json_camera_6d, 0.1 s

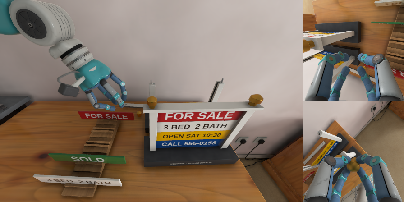R 325 -34 198, 9 44 89, -1 90 -45, 21, tips 0 -17 123, 17 0 123, 0 18 123, -17 0 123. L -101 4 323, 46 71 53, -63 69 -37, 28, tips 0 21 123, 21 0 123, 0 -21 123, -20 0 123. Base. Head 26 37. Camera 428, 0 -80 -60
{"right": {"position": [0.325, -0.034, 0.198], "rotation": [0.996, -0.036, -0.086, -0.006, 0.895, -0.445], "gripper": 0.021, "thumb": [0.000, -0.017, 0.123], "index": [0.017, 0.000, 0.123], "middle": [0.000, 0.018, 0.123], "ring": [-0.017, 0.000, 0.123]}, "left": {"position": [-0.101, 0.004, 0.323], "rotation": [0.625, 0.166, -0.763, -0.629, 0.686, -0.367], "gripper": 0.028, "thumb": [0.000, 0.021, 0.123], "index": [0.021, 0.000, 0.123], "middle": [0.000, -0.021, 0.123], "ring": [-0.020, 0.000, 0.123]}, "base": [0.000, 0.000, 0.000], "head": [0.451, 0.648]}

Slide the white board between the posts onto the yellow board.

{"right": {"position": [0.325, -0.035, 0.198], "rotation": [0.996, -0.036, -0.087, -0.006, 0.896, -0.444], "gripper": 0.006, "thumb": [0.000, -0.005, 0.117], "index": [0.002, -0.003, 0.116], "middle": [-0.002, 0.002, 0.114], "ring": [-0.002, -0.003, 0.116]}, "left": {"position": [-0.138, 0.044, 0.319], "rotation": [0.616, 0.157, -0.772, -0.632, 0.683, -0.365], "gripper": 0.028, "thumb": [0.000, 0.021, 0.123], "index": [0.021, 0.000, 0.123], "middle": [0.000, -0.020, 0.123], "ring": [-0.020, 0.000, 0.123]}, "base": [0.000, 0.000, 0.000], "head": [0.450, 0.648]}
